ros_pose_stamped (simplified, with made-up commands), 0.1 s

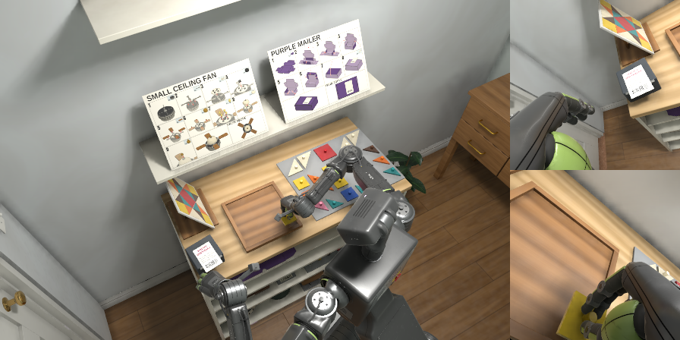R 431 -72 893, -1 0 -100, 93 -37 0, 6, tips 15 34 125, 24 54 126, 6 57 126, -10 42 60, -21 41 54. L 310 399 1124, -1 -1 -100, -100 0 1, 96, tips 15 12 123, 21 -106 124, 4 -106 125, -13 -107 122, -28 -104 102. Base. Camera -173 638 2400, 46 -41 -79, -72 -70 -5
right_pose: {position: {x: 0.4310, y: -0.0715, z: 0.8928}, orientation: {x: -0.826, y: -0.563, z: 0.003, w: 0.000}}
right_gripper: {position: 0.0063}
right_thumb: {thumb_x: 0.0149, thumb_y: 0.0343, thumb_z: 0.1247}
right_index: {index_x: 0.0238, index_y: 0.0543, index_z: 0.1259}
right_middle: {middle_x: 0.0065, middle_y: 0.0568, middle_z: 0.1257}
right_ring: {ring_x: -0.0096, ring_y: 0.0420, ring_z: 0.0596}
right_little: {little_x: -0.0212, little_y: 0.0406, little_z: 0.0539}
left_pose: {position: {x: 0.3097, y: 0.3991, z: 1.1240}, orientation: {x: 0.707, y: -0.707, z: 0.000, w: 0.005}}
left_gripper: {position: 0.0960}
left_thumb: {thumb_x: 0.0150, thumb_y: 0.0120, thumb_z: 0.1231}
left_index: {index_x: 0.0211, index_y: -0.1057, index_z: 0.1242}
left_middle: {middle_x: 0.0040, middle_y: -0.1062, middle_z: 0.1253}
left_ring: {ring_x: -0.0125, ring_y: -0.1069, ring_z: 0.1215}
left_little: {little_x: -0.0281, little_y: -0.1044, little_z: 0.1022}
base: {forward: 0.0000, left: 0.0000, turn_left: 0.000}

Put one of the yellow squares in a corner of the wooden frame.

right_pose: {position: {x: 0.4310, y: -0.0723, z: 0.8889}, orientation: {x: -0.827, y: -0.563, z: 0.002, w: 0.005}}
right_gripper: {position: 0.0000}
right_thumb: {thumb_x: 0.0159, thumb_y: 0.0403, thumb_z: 0.1230}
right_index: {index_x: 0.0229, index_y: 0.0500, index_z: 0.1240}
right_middle: {middle_x: 0.0062, middle_y: 0.0532, middle_z: 0.1239}
right_ring: {ring_x: -0.0097, ring_y: 0.0420, ring_z: 0.0597}
right_little: {little_x: -0.0209, little_y: 0.0406, little_z: 0.0540}
left_pose: {position: {x: 0.3098, y: 0.3991, z: 1.1238}, orientation: {x: 0.707, y: -0.707, z: 0.000, w: 0.005}}
base: {forward: 0.0000, left: -0.0001, turn_left: 0.000}
